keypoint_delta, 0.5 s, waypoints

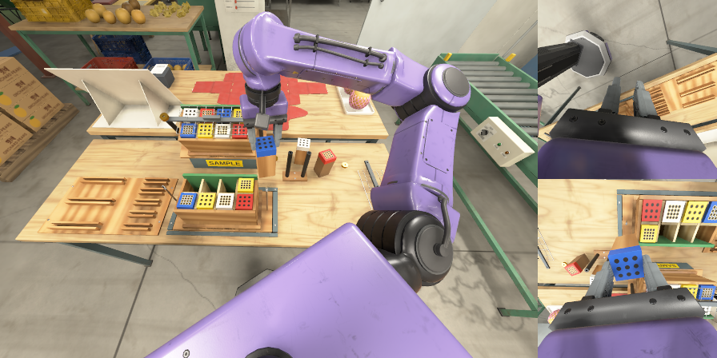R -10 338 339, 1 100 -1, -98 1 -18, 52. L -462 342 -43, 0 100 0, -78 0 63, 26. Base. Head -31 57. Camera 664, 0 83 55, 100 0 0

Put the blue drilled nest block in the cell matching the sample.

R379514483495500490502499515 L500500500500500500500500500 B500500500
